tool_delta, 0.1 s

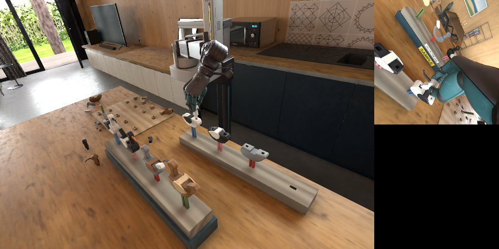R -13 405 755, -18 96 20, -67 3 -74, 14, tips 16 31 122, 23 61 123, 7 59 123, -8 29 66, -17 31 58. Base. Camera 1541, -6 54 84, 99 11 0

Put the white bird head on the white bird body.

R500500504499501500486t500509497i500498500m499493497r500500499l501500502 B500500500
